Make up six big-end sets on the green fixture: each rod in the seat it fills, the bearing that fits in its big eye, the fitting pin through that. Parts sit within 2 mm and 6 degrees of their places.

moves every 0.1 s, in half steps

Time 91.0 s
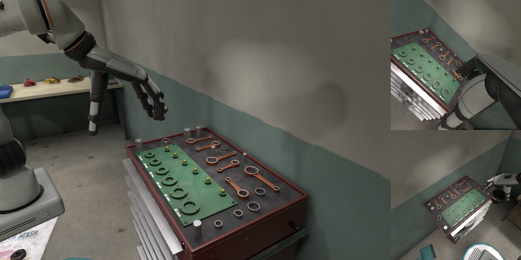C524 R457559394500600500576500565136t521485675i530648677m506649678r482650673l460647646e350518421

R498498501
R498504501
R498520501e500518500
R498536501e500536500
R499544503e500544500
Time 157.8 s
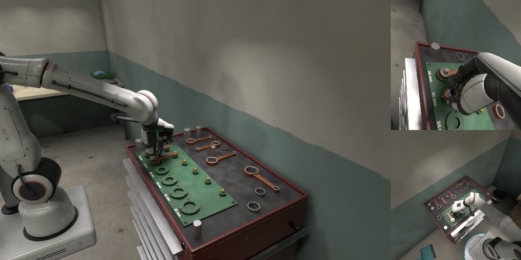C524 R459628471498600501520500598022t521544677i534587678m509587678r486561579l469560572e367529408

Rt500499500i500502500m500502500
Rt500498500i500503500m500503500
Rt500494500i500506500m500507500r500499502l500499502
Rt500495499m500507500l500500504
Rt501498499i500502500m500506500r500497508l500498505
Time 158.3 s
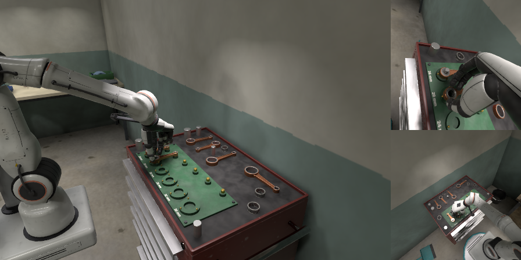C524 R459628471498600500520500598034t521539676i534594678m509594678r486560582l468559575e367529408

Rt501500500m500501500r500498506l501497508
Rm500499500r500496506l501498505
Rr500498505
Rl501500502
Rr500500503
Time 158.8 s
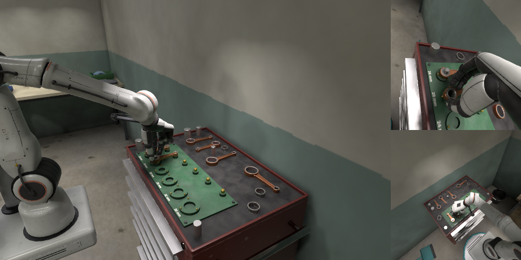C524 R459628471498600500520500598033t521539677i534593678m509594678r486556591l469557582e367529408

Rr500501502l500500502
R500498500r500501502l500499502
R499484498r500501502
R502470499t500503500i500498500m500498500l501499501
R513462502t500505500i500496500m500496500
R529464508m500496500
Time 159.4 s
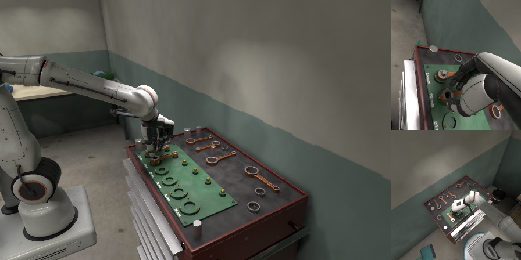C524 R460623471498600501520500598029t522542677i534591678m509592678r486557594l470555585e366529408

R558478518t500503499i500499500m500499500r500500499
R585492527t500507498i499497499m500498499r500501497l500500497
R601502529t500501500i499500500m501500500r500501500l501500500
R606502531501500497500t500503500i500498500m500498500r500500499l500500499
R607500532t500505498i500497499m500497499r500500496l500501497
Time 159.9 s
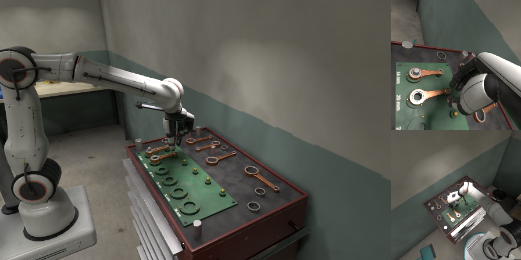C524 R483620478497600500519501598021t522547676i533589678m509590677r486557593l470555584e388530415

R607498532t500497500i501500500m500500501r500500501l500500501
R607502532m500501501
R603506530
R601510529t500498501
R592512527501500494500
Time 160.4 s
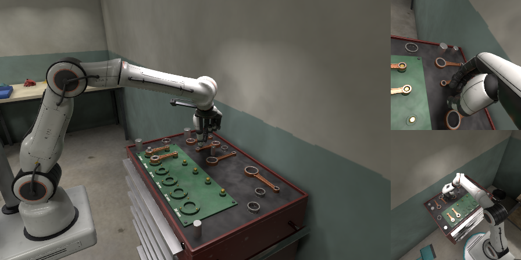C524 R511622487497600500519501598024t521544676i534588678m509589678r486557594l470555585e415539423

R568512519
R540508511
R517504504
hold
hold
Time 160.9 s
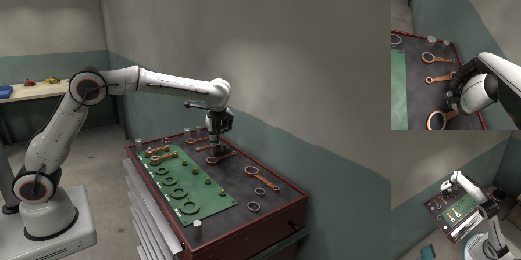C524 R522624490499600500519500598024t521544677i534588678m509589678r486557594l470555585e424545426

hold
hold
hold
R497496499
hold
hold
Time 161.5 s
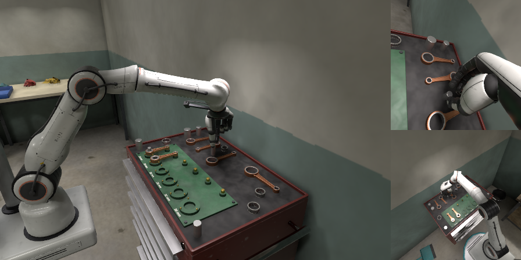C524 R522624490500600500519500598024t521544677i534588678m509589678r486557594l470555585e424545426

hold
R497506499
R497514499
R497520499
R499520498
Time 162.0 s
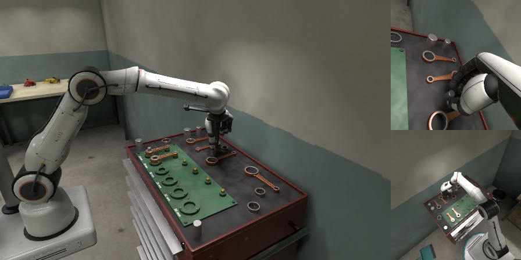C524 R522627490499600500519500598024t521544677i534588678m509589678r486557594l470555585e424545426

R499518498
R499512498
hold
hold
Rt500503500i500499500m500497500
R497500499t500505500i500496500m500495500
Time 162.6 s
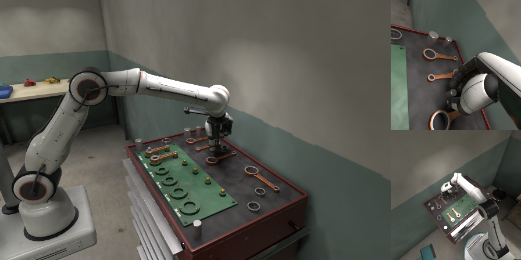C524 R522630490499600500519500598021t521545677i534588678m509588678r486557594l470555585e425545426

Rt500505500m500495500
Rt500504500i500496500m500495500
Rt500504500i500496500m500495500
Rt500499500m500499500
R499498498i500496500
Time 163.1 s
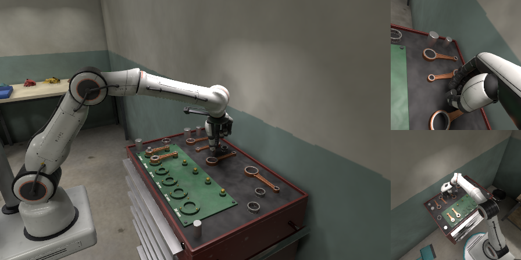C524 R522630490499600500519500598013t522548677i534582678m509583679r486557594l470555585e424545426

Ri500495500
Rt500504499i499500500m500497499
Rt501510498i499499499m500495498r500500498l500500498
Rt501511497r500500496l501501496
Ri499497498r500500496
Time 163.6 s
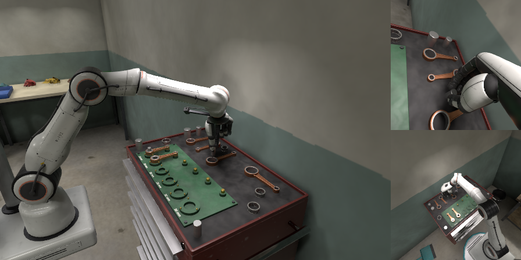C524 R522630490499600500519500598011t522550676i534582678m509582678r486557591l470556582e425545426

Rt500509498i499496499m500495498r500500496l501501496
Rt500509498r500500496l501501497
Rr500500496l501501497
R499494498r500501496l500501497
R499472498
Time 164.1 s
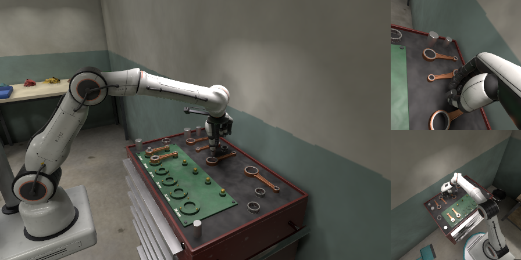C524 R522629490499600500519500598011t522550677i534581678m509582678r486558585l470558576e425545426

R496446498i499496498r499501496l500501497
R485430495t500510497i499495498m499494497r499501496l500501497
R470434490i499496498l500501497
R439458481t501511496i499495498r500502498
R412486472500500500500t501512496m500493497
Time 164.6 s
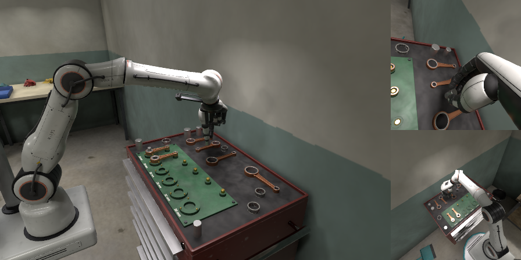C524 R513616487500600500519500598010t521550676i534581677m508582678r486560580l469559573e416540423

R396498468t501513496i499494498r500502499
R393498468
R393498468501500502500
R392498466
R391500464501500502500
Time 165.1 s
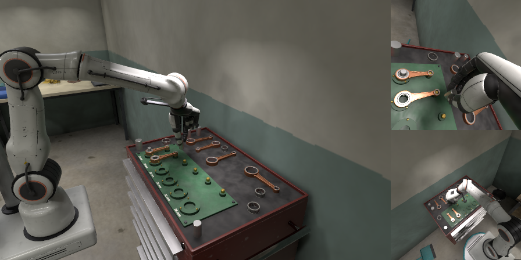C524 R484616478502600502520498598010t522550676i534581677m509582678r486561580l469559572e388530415

R395504467
R396510468
R401514470499498503500
R430512478
R459510488
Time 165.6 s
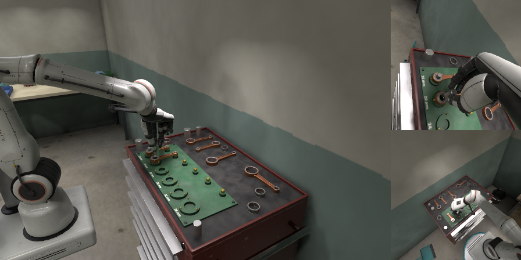C524 R460619471502600503520497598010t522550676i534581677m509582678r486561580l469559572e363530407

R482506494
hold
hold
hold
hold
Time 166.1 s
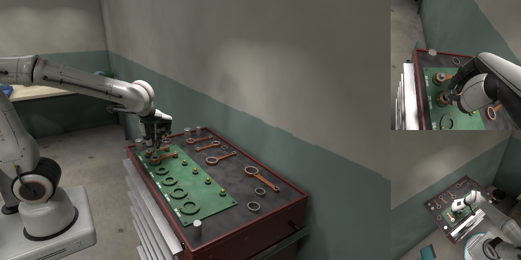C524 R459619471501600502519498598010t522550676i534581677m509582678r486561580l469559572e362530407

hold
hold
R502500499
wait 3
R499500498
R498504497502500499500
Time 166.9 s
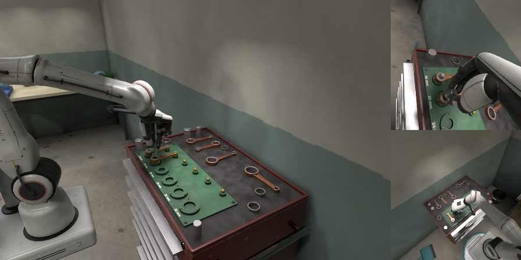C524 R459620471501600502519498598010t522550676i534581677m509582678r486561580l469559572e362530407

R500508496
R499508498
R500510500
R499510498
R499510498
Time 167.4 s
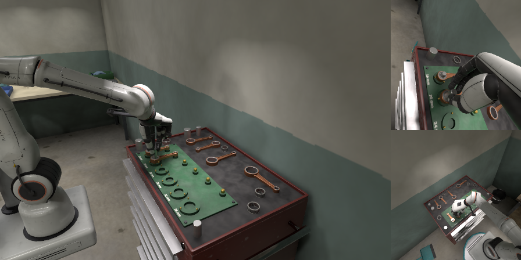C524 R459623470501600503519497598010t522550676i534581677m509582678r486561580l469559572e362530407

R499510498
R500510500
R500510500
R499510498
R499510498
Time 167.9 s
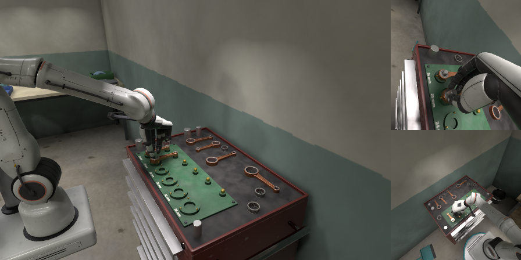C524 R459626471501600503519497598010t522550676i534581677m509582678r486561580l469559572e363529407

R501510497
R500510500
R500508500
Rt500512497
hold
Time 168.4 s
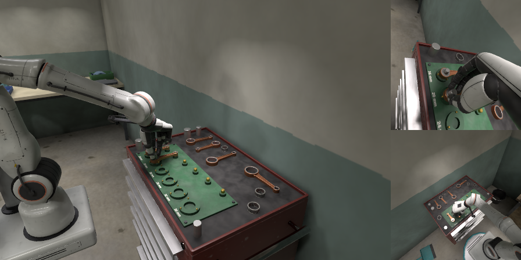C524 R459628471501600503519497598010t522550676i534581677m509582678r486561580l469559572e364529408

hold
R499500498t500506498i499497499m500496498
Rt500500499i500500501m500499500
Rt500499500i500501500m500501500
Rt500499500i500502500m500502500
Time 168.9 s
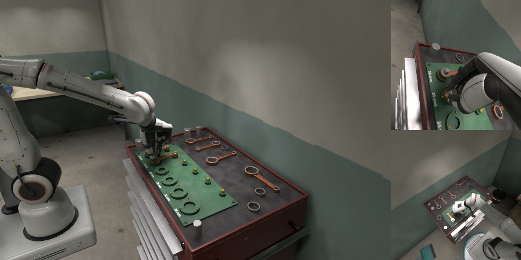C524 R459628471501600503519497598012t521549676i534582678m509582678r486561580l469559572e364529408

Rt500498500i500502499m500502500
Rt500498500i500503500m500503500
Rt500496500i500505500m500506500r500500504l501498503
Rm500505500r500499506l501496505
Rr500495507l500499506
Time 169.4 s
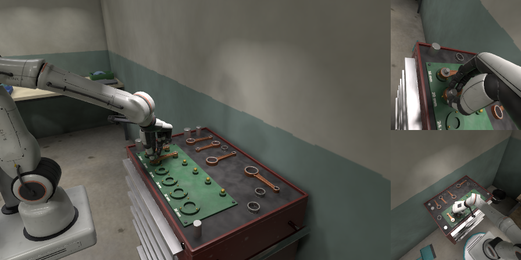C524 R459628470501600503519497598022t521545676i534588678m509589678r486560583l470557575e364529408

Rr500498508l500499504
R500492500r500499507
R500480500l500500502
R507472503500498500500t500498500i500503500m500502500r500500503l501500502
R517468508500494500500l501500502
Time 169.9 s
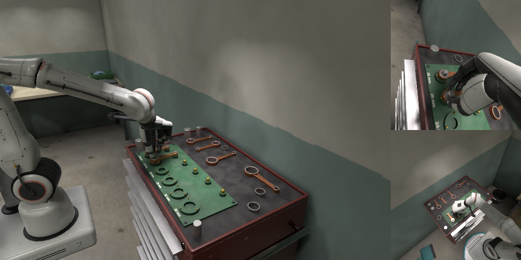C524 R459625471501600503519497598025t521544676i534589678m509590678r486557593l469556581e364529407

R540476522500486500500t500498500m500501500l501500502
R566490539498476501500l500500503
R586500550497470502500
R596502556498466501500
R594500557500466500500
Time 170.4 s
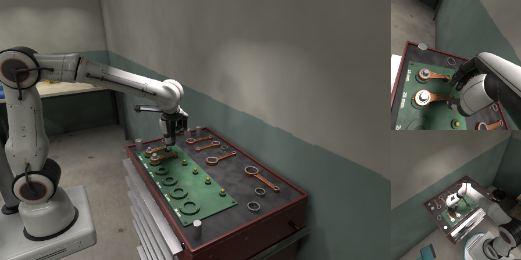C524 R477622482500600501496499600028t521542676i534591678m509591678r486557594l469556584e390530416

R593500555500468500500
R588500554499470498500
R584498552501470497500
R578498546501472497500
R569502539499476498500
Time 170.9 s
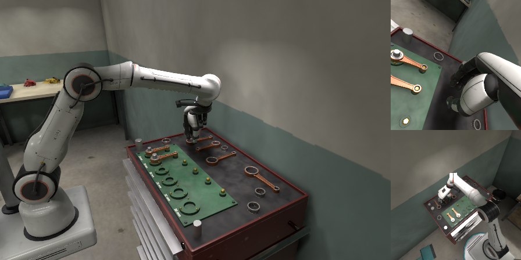C524 R501622496500600499466501594028t521542676i534591678m509591678r486557594l469556584e422545429

R560506536500480500500
R553506533502480499500
R551516529501482497500
R547530527499484498500
R530534519499490498500
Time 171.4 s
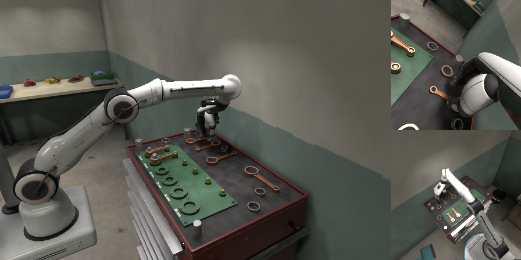C524 R516626505500600498449502586028t521542676i534591678m509591678r486557594l469556584e443568440

R511528507
R499512498
R498502497502500499500
hold
hold
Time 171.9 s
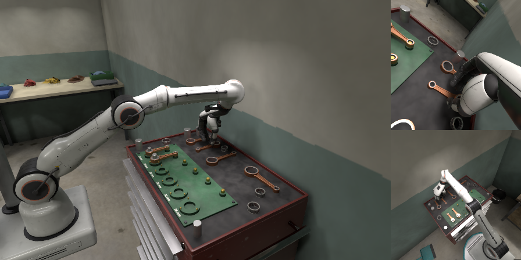C524 R518631506500600498448502585028t521542676i534591678m509591678r486557594l469556584e445571441

hold
hold
hold
R497496499
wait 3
R497508499
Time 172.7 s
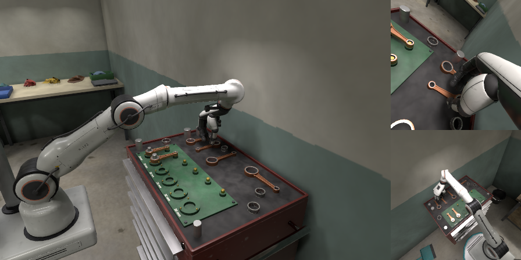C524 R518630506500600498448502585028t521542676i534591678m509591678r486557594l469556584e445571441

R497518499499500498500
R497522499
R498522497
R498520497
R499516498
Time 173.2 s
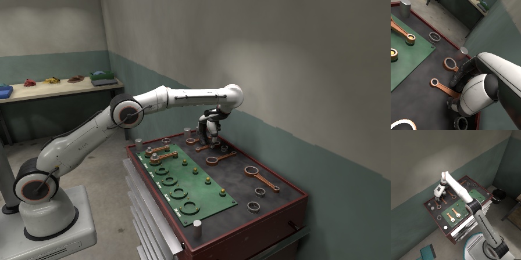C524 R518636506501600498448503585028t521542676i534591678m509591678r486557594l469556584e444570441

R499506498
hold
hold
Rt500502500i500499500m500498500
Rt500504500i500497500m500495500
Rt500504500
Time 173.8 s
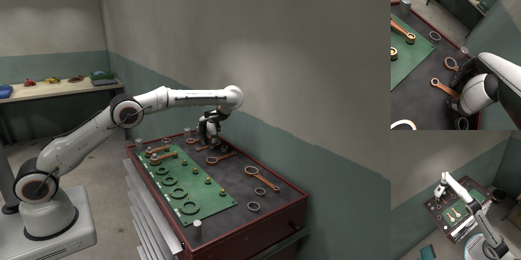C524 R518637507501600498448502585023t521545676i534590678m509587678r486557594l469556584e444570441

Rt500504500i500496500m500495500
Rt500504500i500496500m500495500
Rt500504500i500496500m500495500
Rt500499500i500495500m500501500
Ri500496501
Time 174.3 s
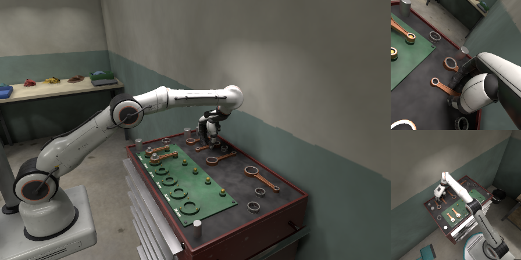C524 R518637507501600498448502585016t521546677i534584678m509584678r486557594l469556584e444570441

Ri500495500
Ri499494500
Rt501508498i499496498m500496498
Rt502523493i498490496m499490496r500500496l501500497
Rt504535487i497484493m499484493
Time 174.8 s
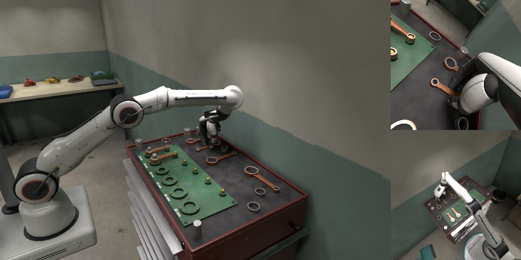C524 R518637507501600498448502586012t521549676i534581678m509583677r486557592l470556582e444570441

Rt504537485i496482492m499484492r500500496l501501496
Ri496481492m499483492r500500496l501501496
Rr500500496
Rr499501496l500501497
R499502498r499501496l500501497
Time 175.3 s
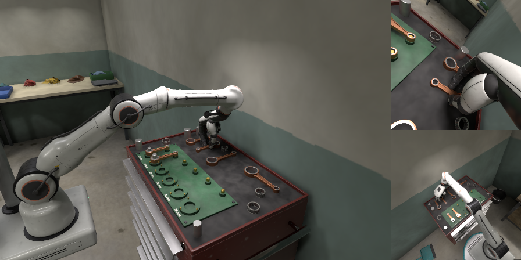C524 R518637506501600498448502586011t521549676i534581678m509583677r486558585l470558577e444570441

hold
R498498497500502500500i496482493r500501496l500501497
R495476492500510500500
R490450487500520500500r500501497l500501497
R483430480500534500500r500502498
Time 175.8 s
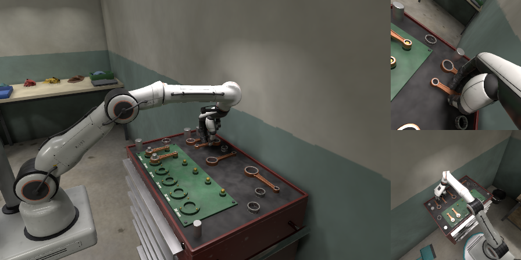C524 R517630505500600498458502591011t521550676i534581678m509583677r486559580l469559573e441565439

R478434476500544500500
R476458473502550499500
R476484473502550499500
R476496473501550497500
R476496473499550498500
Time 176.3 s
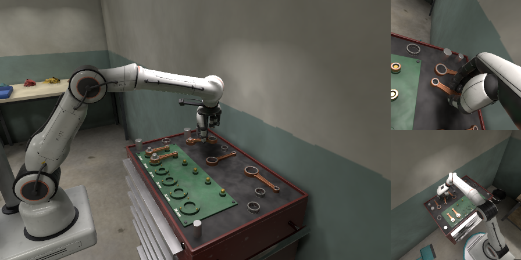C524 R511624498499600498504502600011t521550676i534581678m509583677r486560580l469560572e422545429

R476496473499550498500
R476496473501550497500
R476496473501548497500
R476496473499548498500
R477496474499550498500
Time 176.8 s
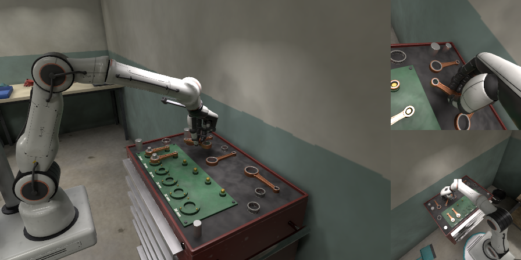C524 R505624491498600499549502587011t521550676i534581678m509583677r486560580l469560572e404534422

R476496473499550498500
R476496473499548498500
R477498474499548498500
R477498474497548499500
R478496476497544499500
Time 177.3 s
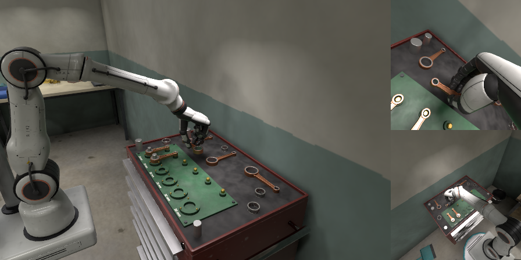C524 R498624484497600501584502555011t521550676i534581678m509583677r486560580l469560572e388530417

R479496478497544499500
R479496478497544499500
R480496475497546499500
R479498473496546500500
R479498473496548500500
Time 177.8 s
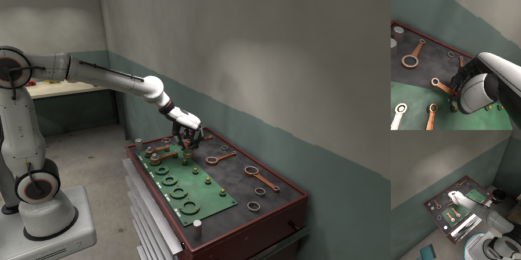C524 R492624477498600502599502514011t521550676i534581678m509583677r486560580l469560572e379529413

R479498473496550500500
R479496473497552499500
R479496473497550499500
R479498473496548500500
R479498473497550502500
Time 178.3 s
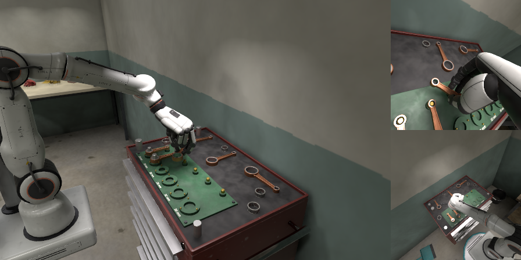C524 R486624470500600503594502467011t521550676i534581678m509583677r486560580l469560572e377529412

R479498473497550502500
R479498473497550502500
R479500473497550502500
R479502473498550504500
R479506473498550504500
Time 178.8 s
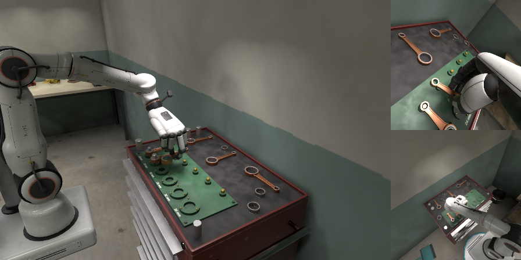C524 R480624463500600504568503427011t521550676i534581678m509583677r486560580l469560572e380529415

R480512475498548504500
R485512479497538502500
R490512487497524502500
R496506493499512503500
R498500497
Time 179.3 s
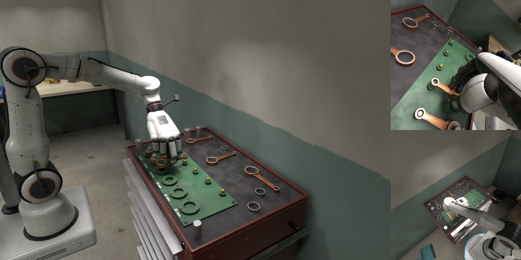C524 R477627460500600503548503412011t521550676i534581678m509583677r486560580l469560572e384529419

R498496497498502501500
R499498498
hold
R501500497500498500500
R501502497
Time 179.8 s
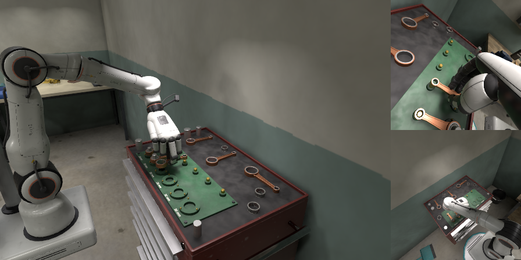C524 R477628459500600502548502412011t521550676i534581678m509583677r486560580l469560572e385530419

R499506498500498500500
R499508498
R499508498
R499510498
R499510498
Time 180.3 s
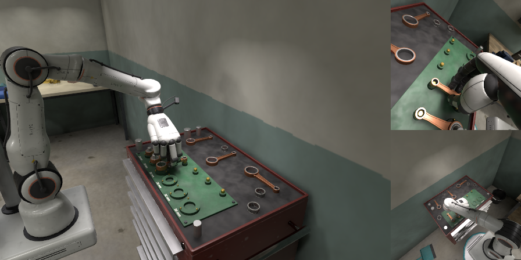C524 R477631459500600502548502413011t521550676i534581678m509583677r486560580l469560572e385530420

R499510498
R499508498
R499506498
Rt503535486i497482493m498482491r499501499
hold
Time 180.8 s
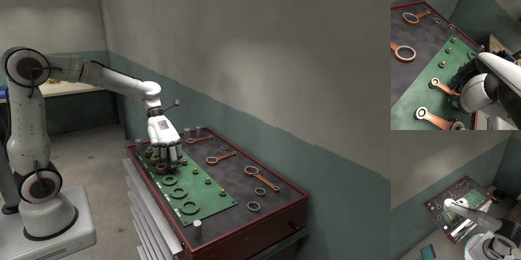C524 R477633459500600502548502413011t521549676i534581678m508583677r486561579l469560572e386530420

R499498498
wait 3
R499500498
hold
hold
Rt502522492i498490496m500489495
Rt500504499i500498499m500498499
Rt500499500i500501500m500501500
Rt500499500i500501500m500501500
Rt500499500i500502500m500502500
Rt500498500i500502500m500502500
